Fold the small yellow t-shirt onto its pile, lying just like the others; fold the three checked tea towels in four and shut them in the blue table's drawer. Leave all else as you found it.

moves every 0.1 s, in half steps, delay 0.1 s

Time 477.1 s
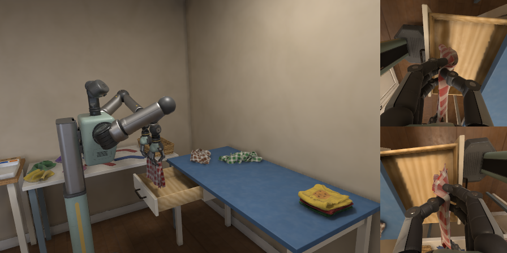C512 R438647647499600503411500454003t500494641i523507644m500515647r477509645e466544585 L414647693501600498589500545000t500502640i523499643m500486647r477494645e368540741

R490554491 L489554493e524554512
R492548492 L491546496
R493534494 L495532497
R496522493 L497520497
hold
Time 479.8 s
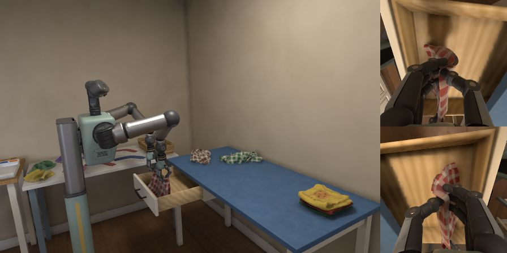C512 R449677653504600505411506454003t500494641i523507644m500515647r477509645e469562594 L426677699506600501589494545000t500502640i523499643m500486647r477494645e379565744

R534536512 L533536518
R535538510501500496500 L533536518503498497500
R535538510501500494500 L531536516503498495500
R534538512e500536508 L531536518
R534536512e504546499 L531536518
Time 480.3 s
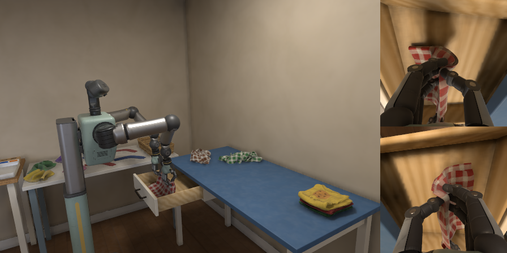C512 R458687658507599507411510455003t500494641i523507644m500515647r477509645e469570596 L434687704510600502589490545000t500502640i523499643m500486647r477494645e383573742

R535536510501500496500e501546502 L533536518503500497500
R535538510e498534510 L535534518e511538490
R532538512e495532511 L531536518501498496500e506550493
R534534514501500496500e497538505 L532534520e509542490
R532538512e495548503 L530536519e516532485
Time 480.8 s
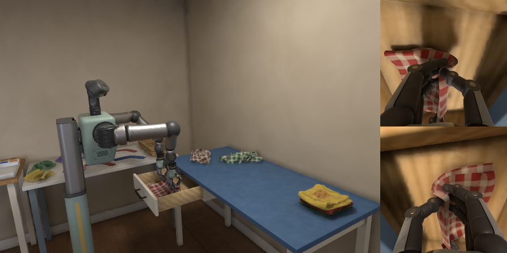C512 R467696662509599508412511455003t500494641i523507644m500515647r477509645e469580598 L443697708512599503588488545000t500502640i523499643m500486647r477494645e386581740

R535538510 L531534518503498497500
R533534508502500499500 L529532515
R527528506 L525526514
R518520502 L516518510
R512512501 L508510508
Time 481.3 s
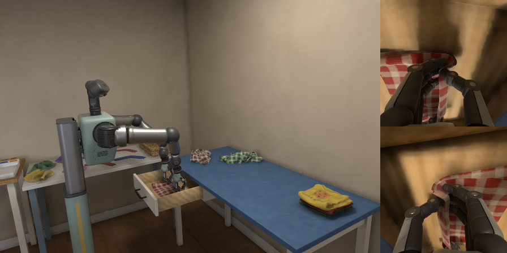C512 R475705666510599509412513455003t500494641i523507644m500515647r477509645e467588601 L451705712513599504588487545000t500502640i523499643m500486647r477494645e390587736

L503506505500500498500
hold
hold
hold
R503504495 L501502502
R505506495 L501504502
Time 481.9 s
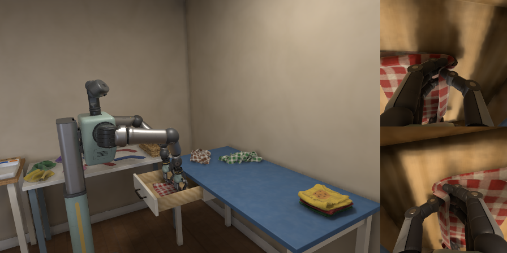C512 R476706667510599509412513455003t500494641i523507644m500515647r477509645e466588601 L452706713513599504588486545000t500502640i523499643m500486647r477494645e390588735

R505508495 L501506502
R505508497e497518503 L503508503
R503504495499500498500e498516500
hold
R501502494
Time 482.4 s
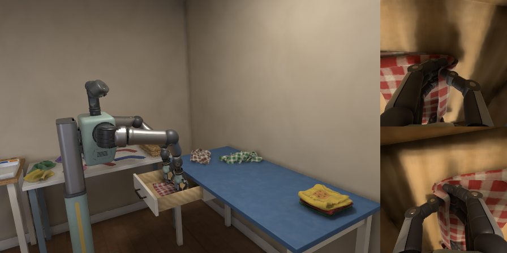C512 R477707667511599509412514455003t500494641i523507644m500515647r477509645e466590601 L453707713513599504588486545000t500502640i523499643m500486647r477494645e391588735

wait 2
R503502495 L501500502
R505502495500502498500t500513494i500494498m500486495r500492497 L503500503500498498500t500491496i500502500m500515495r500506498
R507502497t500508497i500497499m500488496r500494498 L503502505t500502501i500495502m500508497r500499500
R507502497500500498500t500498501i500503501m500494498r500501500 L503502505502498499500t500509504i500491503m500503499r500495501
R505502497500500498500t500490503i500508502m500500499r500505501 L503500503503498497500t500515505i500487503m500499499r500491501
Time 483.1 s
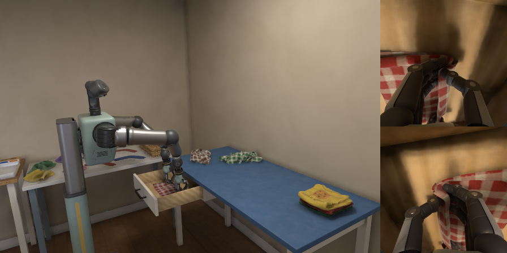C512 R477707668512599509412515455004t500494642i523507645m500515647r477510646e466590601 L454707714514599504588485545000t500503641i523496644m500486648r477492646e391589735

R505502497t500491503i500506502m500498499r500504501 L504500501t500512505i500493502m500502499r500496501
R504502499502500499500t500488503i500509502m500503500r500507501 L506500501t500513503i500494501m500498499r500495500
R502500500t500494501i500506501m500502500r500503500 L506498501500500498500i500498500m500499500r500499500
R502500500500500498500t500494500i500509500m500505500r500505500 L504496499i500495500m500495500r500496500
R504500501501500496500t500499500i500507501m500503500r500501500 L504498499500500498500t500500499i500498500m500498500r500499500
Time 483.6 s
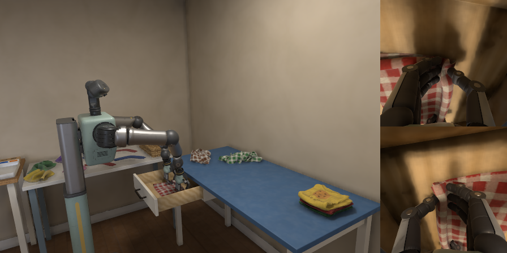C512 R479708668513599510412516455016t500482645i523515646m500516646r477516646e466591601 L455708715516599506588483545015t500519646i523486647m500486646r477485647e391589735

R504500501t500496500i500510501m500506500r500504500 L504498501501500496500t500501499i500495500m500495500r500496500
Rt500498500 L504498501t500499499i500498500m500498500r500498500
R502500500502500499500t500494500i500512501m500507500r500506500 L504498501502500499500t500503500i500495500m500495500r500495500
R502500500t500493500i500513500m500509500r500506500 Lt500507500i500493500m500493500r500493500
Ri500512500r500505500 L500498498i500493500m500493500r500493500
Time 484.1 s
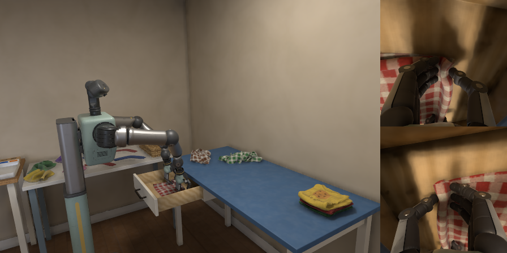C512 R480707669515598511412519456028t500477645i523523646m500523646r477521646e466591601 L457708715518598507587481545022t500521645i523481647m500481646r477481647e391589735

R499502498i500510501m500506501
Lt500503500m500496501r500496500
Ri500506502 Lr500497500
Ri500505502m500502501 Lr500497500
Rm500501501 Lm500497500
R497502497i500504502
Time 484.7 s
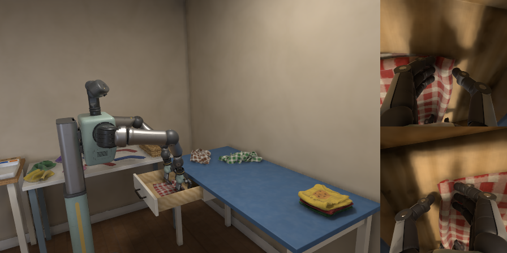C512 R481707669515598511412519456038t500473645i523528646m500528646r477525646e466590601 L457707715518598507587481545034t500527645i523475647m500475647r477474646e391589735

R497496497i500503502m500500501 L499492498
R497486497 L499482498
R495466497m500499500 L497462497m500500501r500500501
R493448494i500499500m500498499 L493446496m500501500r500501500
R491436488500500500500i500496499m500497499 L486436497
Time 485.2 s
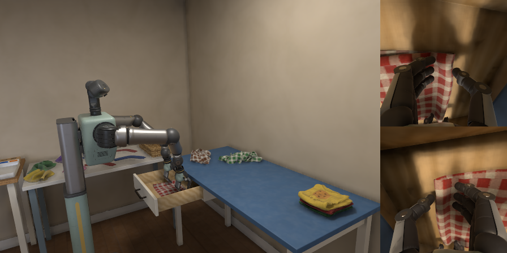C512 R480701668515598511412519456037t500473645i523531648m500528647r477525646e468586599 L456701715518598507587481545036t500527645i523475647m500473647r477473647e389585737

R490430483497500503500i500495499 L481430502498498501500
R488430474 L472430504497500505500m500501500e481452518
R487430468497500505500e513450470 L468430507
R487430466e510448467 L465430508499500506500
R487430466499500506500m500501500r500501500 L466428506497500505500t500501500i500499500m500499500
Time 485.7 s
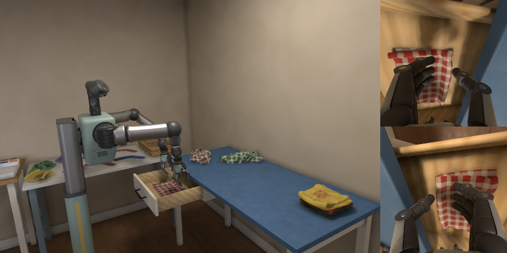C512 R477682662512599510412516455035t500473645i523526647m500526646r477525646e471573591 L449682717515599505588484545035t500527645i523475647m500474647r477474646e382572743

R487432466496500507500 L468430507497500505500m500499500
R489430469496500507500t500499500i500501500r500502500 L470430507496500507500t500502500i500498500r500499500
R488430471496500507500r500501500 L470432507496500507500t500501500m500499500
R489430469496500507500t500498500m500501500r500501500 L470430507496500507500t500501500m500499500
R489432469496500507500i500501500r500501500 L470432507498500508500t500501500i500499500r500499500
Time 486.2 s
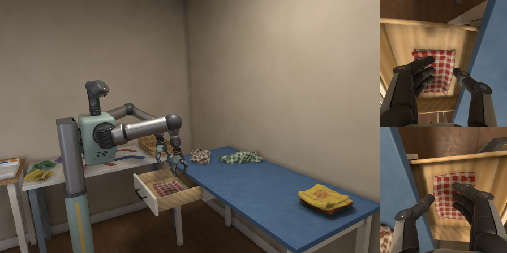C512 R474664653506600507411509455037t500472645i523527647m500527646r477527647e472561580 L440664719509600502589491546037t500528645i523473647m500473647r477473647e372562747

R489432469496500507500i500502500m500502500r500502500 L470430507498500508500i500499500m500499500r500499500
R489432469496500507500t500499500 L470430507496500507500t500502500i500499500m500499500r500498500
R491432469497500505500t500499500e493456476 L469432509496500507500i500499500m500499500e473462502
R492438471497500505500t500499500m500501500e488450481 L473440508497500505500i500499500m500499500e481454495
R492448473497500505500e485450486 L476448507497500505500m500499500e485456492
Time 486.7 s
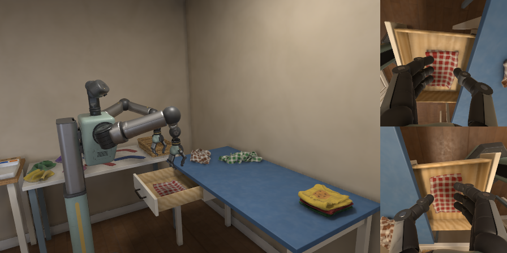C512 R472646645501600504411503454040t500470645i523529647m500528646r477529647e471550572 L432646721504600499589497546040t500530645i523472647m500472647r477472647e364551748

R494464482e490468491 L483462504e491472494
R496478489498500501500 L489476504499500504500
R497490493500500502500
R500496498 L498496500
hold
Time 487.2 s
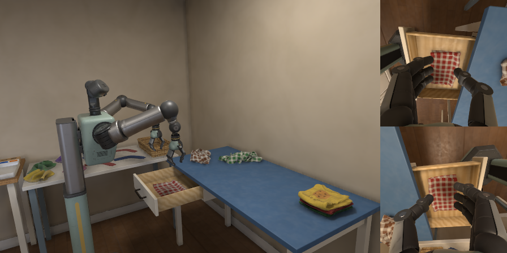C512 R471640642499600503411500454041t500470645i523529647m500529646r477529647e469545569 L430640723501600498589500546041t500530645i523472647m500472647r477471647e362547748

hold
R497498497
hold
B500498500
B502492501
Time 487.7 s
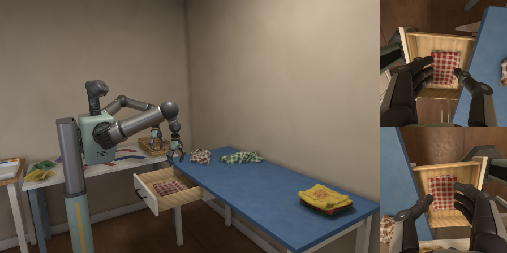C512 R471640642499600503411500454041t500470645i523529647m500529646r477529647e469545569 L430640722501600498589500546041t500530645i523472647m500472647r477471647e362547747

B505482502
B508471502
B510462502
B512454503
B514447504
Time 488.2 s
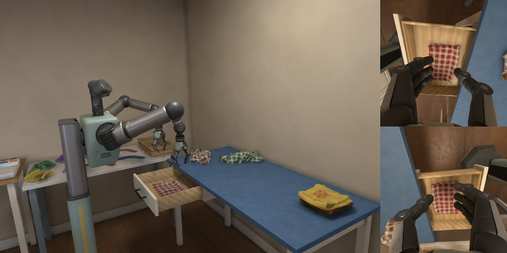C512 R484640628499600503411500454041t500470645i523529647m500529646r477529647e481545557 L442640708501600498588500547041t500530645i523472647m500472647r477471647e373547735

B515442504
B516438504
B517435504
B517435505
B517434505
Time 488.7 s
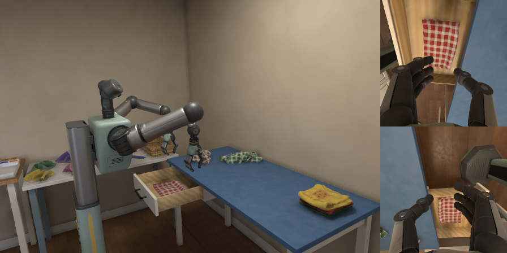C512 R505640607499600503412500452041t500470645i523529647m500529646r477529647e505545534 L462640686501600498588500548041t500530645i523472647m500472647r477471647e394547710

B517435505
B516439504
B514444503
B512450503
B511457503
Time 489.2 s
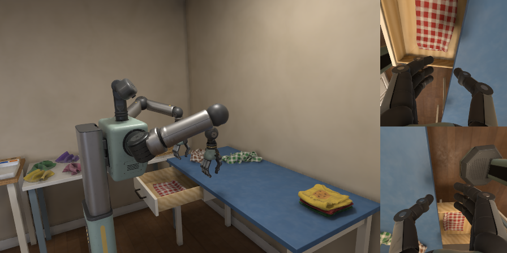C512 R528641585498600503413500451041t500470645i523529647m500529646r477529647e528545512 L483640663501600498587500549041t500530645i523472647m500472647r477471647e414547686

B509466503
B507475502
B504484501
L495500503 B502493500
B504499500
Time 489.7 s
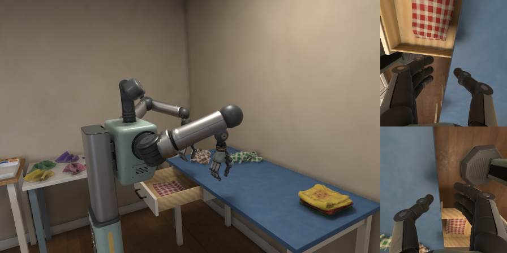C512 R536640576498600503413500450041t500470645i523529647m500529646r477529647e538545504 L492640655501600498587500550041t500530645i523472647m500472647r477471647e422547677

B510500500
B517499500
B524499500
B531498501
B537498501
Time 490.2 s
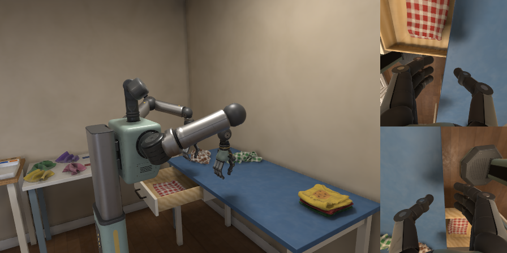C512 R545640582499600503413500450041t500470645i523529647m500529646r477529647e547545509 L500640660501600498587500550041t500530645i523472647m500472647r477471647e432547682

B542497501
B546498500
B549497501
B552497501
B553497501
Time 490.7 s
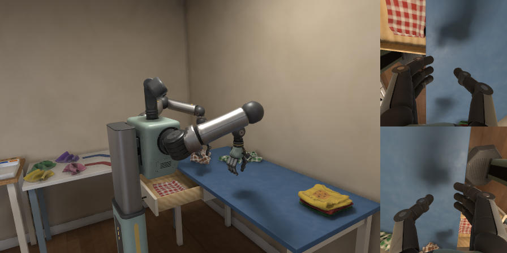C512 R567640594499600503413500450041t500470645i523529647m500529646r477529647e569545521 L522640672501600498586500550041t500530645i523472647m500472647r477471647e453547693

B555497500
B554497500
B553497501
B551498501
B549498501
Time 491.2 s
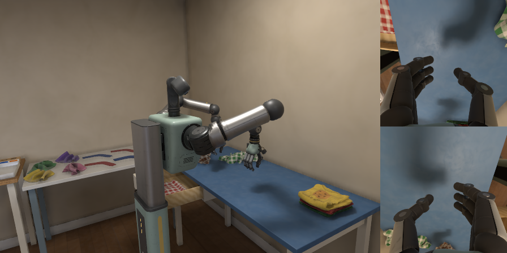C512 R593640607499600503414500450041t500470645i523529647m500529646r477529647e595545534 L548640685501600498586500550041t500530645i523472647m500472647r477471647e479547707

B544498500
B539497500
B535498500
R497498497500500500500 B529498501
R497498497 B522499500
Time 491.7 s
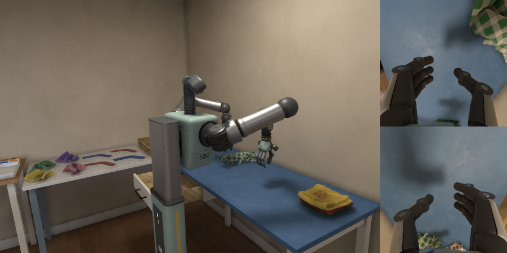C512 R611640617498600503414500450041t500470645i523529647m500529646r477529647e613545544 L566640695501600498586500551041t500530645i523472647m500472647r477471647e497547716

B515499500
B508500500
hold
hold
hold
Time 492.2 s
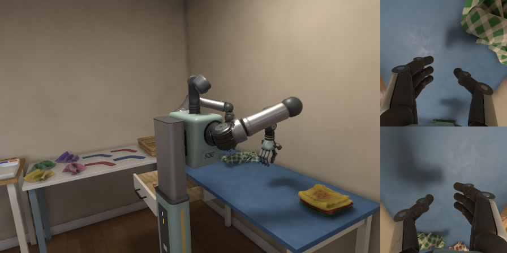C512 R615640619499600503414500450041t500470645i523529647m500529646r477529647e617545546 L569640697501600498586500551041t500530645i523472647m500472647r477471647e500547718

hold
hold
hold
hold
hold
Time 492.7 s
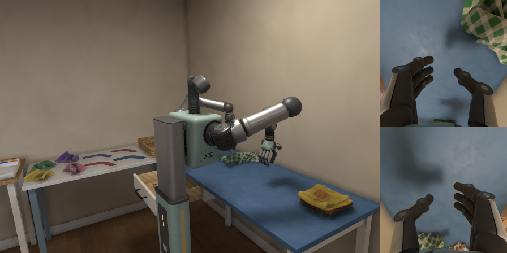C512 R615641619498600503414500450041t500470645i523529647m500529646r477529647e617545546 L570640697501600498586500551041t500530645i523472647m500472647r477471647e501547718

L498498500500496500500
R497498495 L500498502500492500500
R497498493 L501496504500484500500
R496496491t500499500r500501500 L501496506500476498500
R494494490500502500500 L502496509500470498500
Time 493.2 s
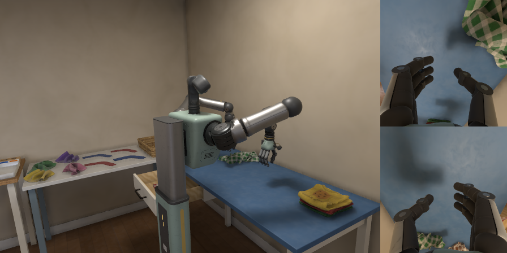C512 R615640618498600503414500450041t500470645i523529647m500529646r477529647e617545545 L570640698502600498580500560041t500530645i523472647m500472647r477471647e500548718

R494494488 L502494511500468498500
R494494488 L502494511500466498500
R494496488498500500500 L502496511500466498500
R494496488 L502496511500464498500e501492496
R494494488i500501500m500501500 L502494511498464500500e501484494
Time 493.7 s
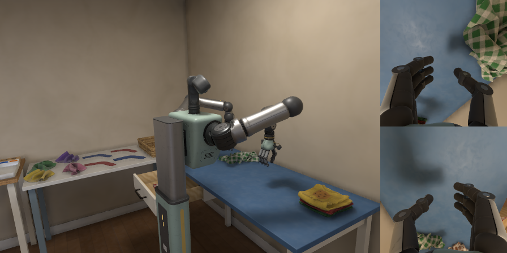C512 R613639615499600502413500450042t500469645i523529647m500529646r477529647e617544543 L571639701504600499557499582041t500530645i523472647m500472647r477471647e499548719

R493494488500502500500 L504492511499466498500e503488495
R493494488 L504494511500466498500
R494494488 L502496511500466498500
R494494490e494486499 L502494511500466498500
R494496490499502498500e492480500 L501494513500466500500
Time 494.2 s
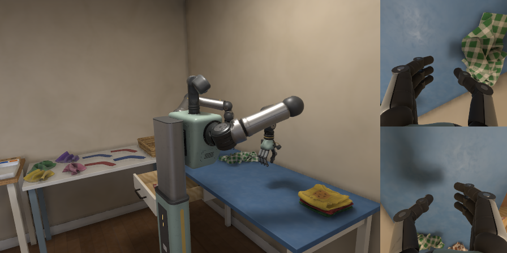C512 R612638613499600502413500451042t500469645i523529647m500529646r477529647e617543541 L572638705506600500528499596041t500530645i523472647m500472647r477471647e498547719

R494494488t500499500e492482500 L501494513500466500500
R494494488e497490497 L502494511500466498500
R493494488e499496494 L502494509500464498500
R494494488500502500500e499498494 L504494509500464498500
R494494488 L504496511500466498500
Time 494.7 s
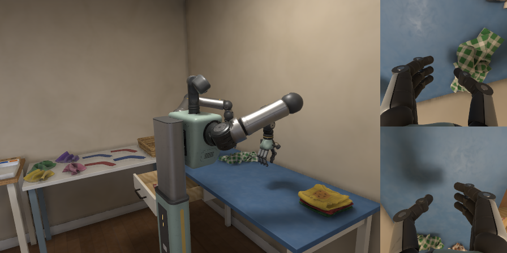C512 R611637610500600501412500452043t500469645i523529647m500529646r477529647e615540539 L573637708507600501495499600041t500530645i523472647m500472647r477471647e497548719

R494496488 L501494513500466498500
R494496488i500501500m500501500r500501500 L502494511500466498500e505494497
R494494488 L504494509500466498500e507490496
R494494488498502500500 L504494509500466498500e507496497
R494496488 L502494509499468498500
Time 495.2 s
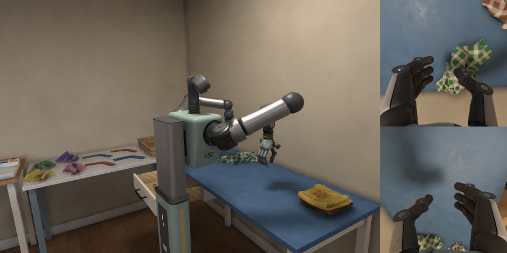C512 R610636607500600500412500453044t500469645i523530647m500530646r477530647e615539537 L574636712508600504463499593041t500530645i523472647m500472647r477471647e498547719

R494496490 L500496508498474500500
R495496495 L499496506500482500500
R497496495 L500496502500488500500
L500498500
hold
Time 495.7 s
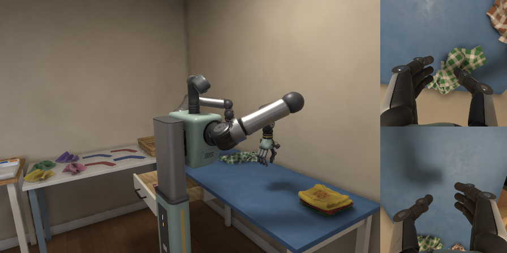C512 R609635606500600500411500454044t500469645i523530647m500530646r477530647e615539536 L575635714507600504449500586041t500530645i523472647m500472647r477471647e498548719

hold
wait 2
L494498507
L491498521
L484502541498498501500
L480506559
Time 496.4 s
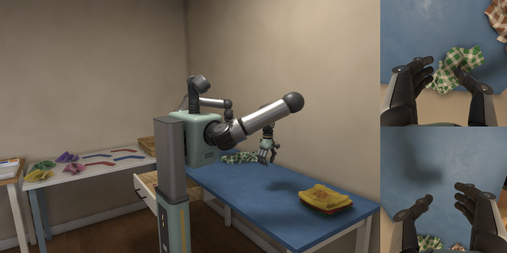C512 R609635606500600500411500454044t500469645i523530647m500530646r477530647e615539536 L573636718507600503449501586041t500530645i523472647m500472647r477471647e496549720

L477514573495496503500
L475520580495496503500e495514505
L475528578495498503500e503514503
L479530573495498503500r500501500e514516501
L484532566495496503500e520522501
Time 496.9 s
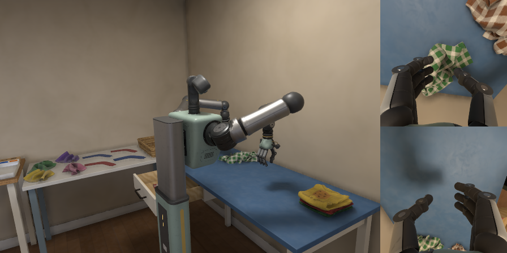C512 R609635606500600500411500454044t500469645i523530647m500530646r477530647e615539536 L567642739504600498447504585041t500530645i523472647m500472647r477471647e495553721

L487536563496496501500e531522499
L491542557498496501500
L494546554
R499500498 L494554550500498500500
L497562547502496500500
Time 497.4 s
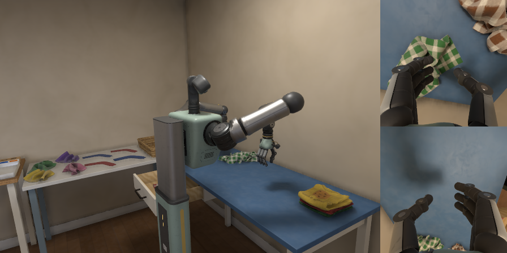C512 R609635606500600500411500454044t500469645i523530647m500530646r477530647e615539536 L565655755503600495444506583041t500530645i523472647m500472647r477472647e502560721

L499564539e536554496
L501558529502498499500e532554495
L500542518500498498500
L500524508
L500510502
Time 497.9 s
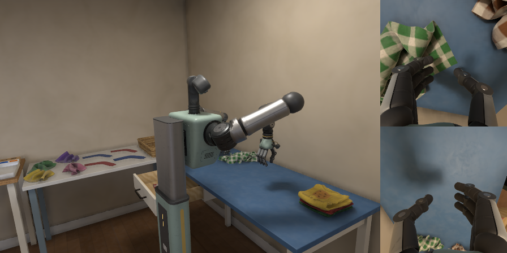C512 R609635606500600500411500454044t500469645i523530647m500530646r477530647e615539536 L566669763503600495442506581041t500530645i523472647m500472647r477472647e509571720

hold
hold
hold
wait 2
L497496493
hold
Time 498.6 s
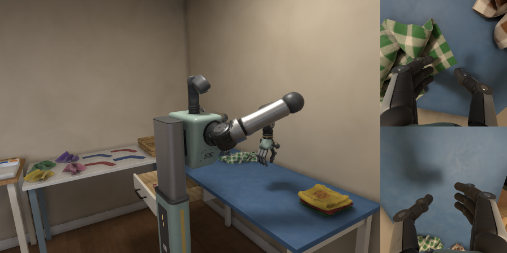C512 R609635606500600500411500454044t500469645i523530647m500530646r477530647e615539536 L566669763503600496442506581041t500530645i523472647m500472647r477472647e509571720

hold
hold
L499502498
L499506496
L497514493
L497522493
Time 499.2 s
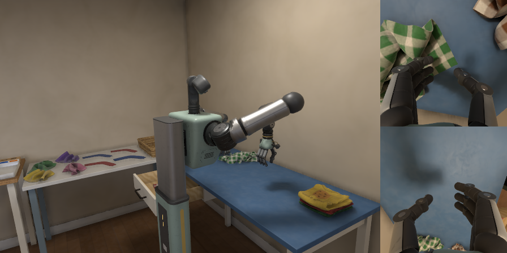C512 R609635606500600500411500454044t500469645i523530647m500530646r477530647e615539536 L566670763503600496442506581041t500530645i523472647m500472647r477472647e509572720

L497526493
L499524494e510526494
L499518494e511528498
L497510495e509516498
L497506495t500499500
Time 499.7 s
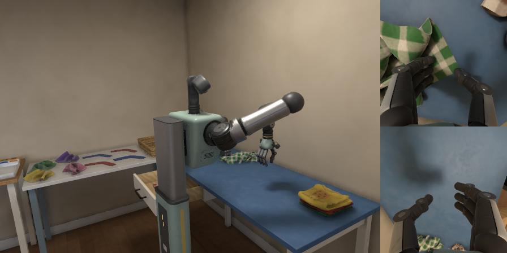C512 R609635606500600500411500454044t500469645i523530647m500530646r477530647e615539536 L566676762503600496442505581041t500530645i523472647m500472647r477472647e509576720

hold
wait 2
Lt500499500i500502500m500501500r500501500
Lt500497500
Lt500491498i500505499m500505499r500504499
Lt500485496i500507498m500508498r500507498
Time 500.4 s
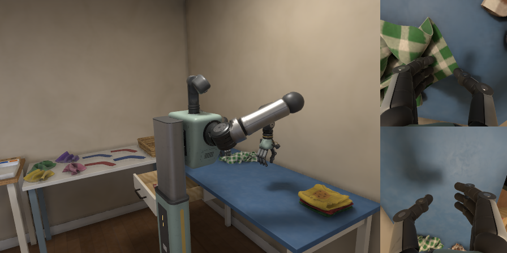C512 R609635606500600500411500454044t500469645i523530647m500530646r477530647e615539536 L566676762503600497442505581038t500528644i523474647m500473647r477473646e509576720

L499504496t500483495i500508498m500509498r500509498
Lt500483495i500509498m500509498r500510498
Lt500490497r500507499
Lt500497500i500504500m500504500r500504500
Lt500502502r500502501
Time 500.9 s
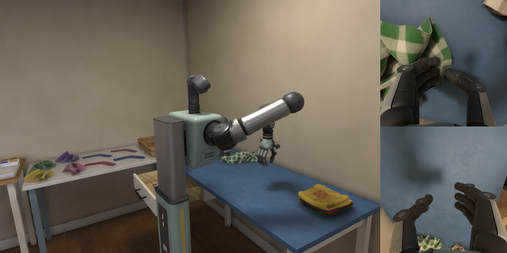C512 R609635606500600500411500454044t500469645i523530647m500530646r477530647e615539536 L566677762503600496442506581009t500510640i523484644m500484644r477484644e509577720

Lt500503503i500500501m500501501
Lt500503502i500500501
Lt500501502i500501501
Lt500497500i500503500m500503500r500503500
Lt500494498i500504499m500504499r500504499
Lt500488495i500507498m500507498r500507498
Lt500488495i500508498m500507498r500508498
Lt500488494i500508498m500508498r500508498
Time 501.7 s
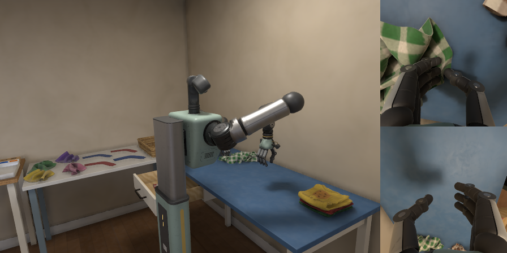C512 R609635606500600500411500454044t500469645i523530647m500530646r477530647e615539536 L566677762503600495442506581001t500507640i523489644m500488644r477489644e509577720

Lt500489495i500507498m500509498r500507499
Lt500488494m500510497
Li500505499m500511497r500504499
Lt500487494i500505499r500504499
Lm500512497
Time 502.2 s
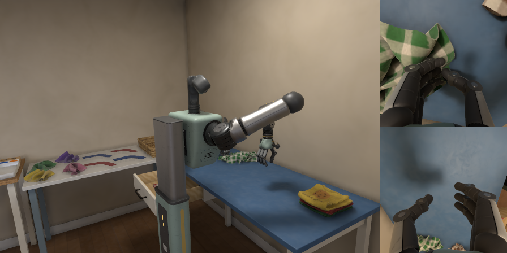C512 R609635606500600500411500454044t500469645i523530647m500530646r477530647e615539536 L566677762503600496442506581000t500505640i523495643m500488645r477496643e509577720

Lt500487493i500505498r500504499
Lt500486493i500506498m500513496
hold
Lm500514495r500504498
Lt500485492i500506497
L499492496
L501478494502502500500
L504454493502506500500i500506498m500515495r500503499
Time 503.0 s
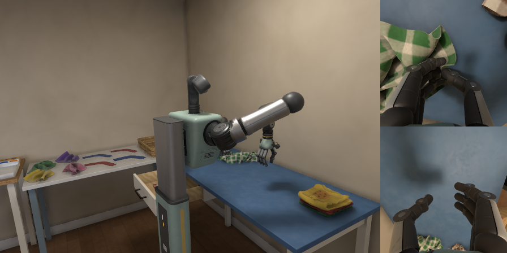C512 R609635606500600500411500454044t500469645i523530647m500530646r477530647e615539536 L566676762503600496442505582000t500504641i523497643m500487646r477500642e509575720

L505432489500510498500
L508414485500512498500
L508406483502514499500t500486492m500517494r500502500
L511404480502516499500t500486492i500503499
L509410478502516499500
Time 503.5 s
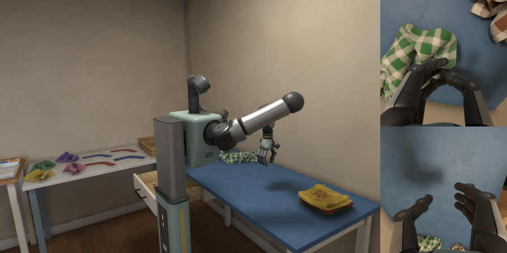C512 R609635606500600500411500454044t500469645i523530647m500530646r477530647e615539536 L568656759505600497452505587000t500502641i523500642m500486647r477501642e504563721

L512412476505520497500t500486492i500503499m500518493r500502499
L510416476507526497500m500519493e490452491
L509418471509530496500e488450491
L510418467509532496500r500501500e486454491
L510420465510532494500t500491495i500502500m500520492e486450489
